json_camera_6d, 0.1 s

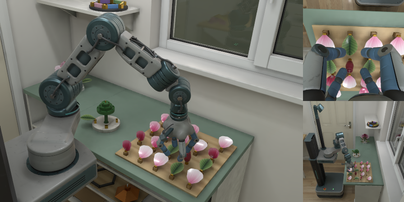R 95 181 1086, 2 82 57, -18 -56 81, 54, tips 0 -36 157, 36 0 157, 0 37 157, -36 0 157. Base. Camera 771, 4 -88 -47
{"arm": {"position": [0.095, 0.181, 1.086], "rotation": [-0.983, 0.125, -0.136, -0.183, -0.562, 0.807], "gripper": 0.054, "thumb": [0.000, -0.036, 0.157], "index": [0.036, 0.000, 0.157], "middle": [0.000, 0.037, 0.157], "ring": [-0.036, 0.000, 0.157]}, "base": [0.000, 0.000, 0.000]}

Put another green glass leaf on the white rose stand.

{"arm": {"position": [0.096, 0.191, 1.073], "rotation": [-0.987, 0.119, -0.112, -0.159, -0.547, 0.822], "gripper": 0.053, "thumb": [0.000, -0.036, 0.157], "index": [0.036, 0.000, 0.158], "middle": [0.000, 0.036, 0.157], "ring": [-0.036, 0.000, 0.157]}, "base": [0.000, 0.000, 0.000]}
